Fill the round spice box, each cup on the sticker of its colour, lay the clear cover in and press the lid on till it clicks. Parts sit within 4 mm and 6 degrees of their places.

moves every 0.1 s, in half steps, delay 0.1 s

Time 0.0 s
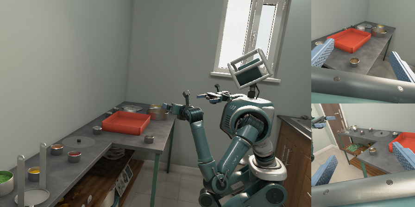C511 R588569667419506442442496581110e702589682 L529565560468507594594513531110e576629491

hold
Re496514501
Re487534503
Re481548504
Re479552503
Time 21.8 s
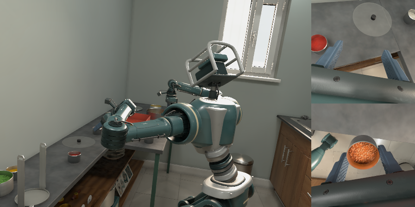C511 R535604669500600500481500598059e609562667 L439601556438566542556500583078e469574458

hold
hold
hold
hold
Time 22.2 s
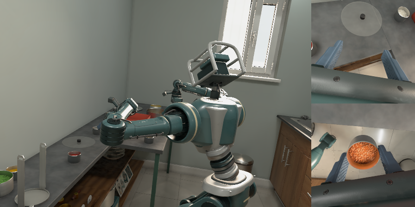C511 R541604672501600500484500599059e615562667 L441601562439566545559500581078e468574464

hold
hold
L483502484500490500500
L465504465500478500500
L446508444500466500500
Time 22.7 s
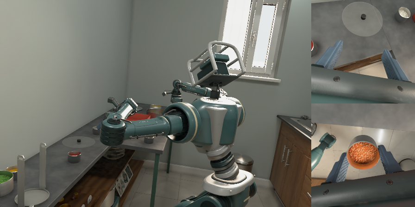C511 R541604672501600500484500599059e615562667 L438601560437566542555500583078e469574462

L431512430500458500500
L419512419500452500500
L418512414498448500500
L418512412498446501500
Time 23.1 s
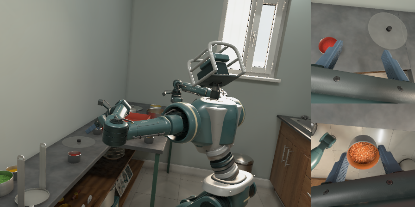C511 R541604672501600500484500599059e615562667 L423603545427566520526499597078e471573459

L420512413500448502500
L420512413500448502500
L420512413498448500500
L422512413498448500500
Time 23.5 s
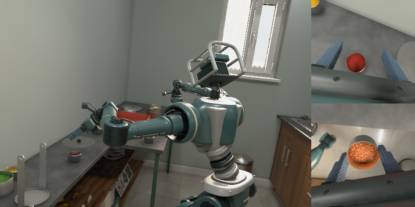C511 R541604672501600500484500599059e615562667 L408605528425565494492500600078e471573460

L424512414500448502500
L424510416500448502500
L426512416500446502500
L429514419498444501500e468512548
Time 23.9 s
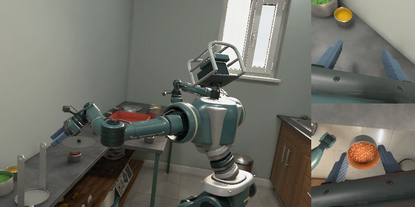C511 R541604672501600500484500599059e615562667 L389608507435566462450500587078e466577466

L436518425498444500500e465514559
L447522440500458502500
L459530455500474502500
L472532473500488502500
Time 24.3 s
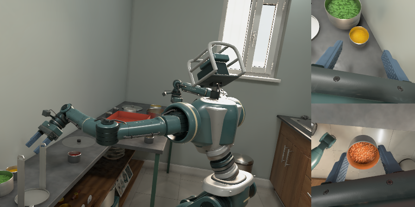C511 R541604672501600500484500599059e615562667 L378613493451566443424500565078e461580475

L482532488
L493520496
L498506500
hold
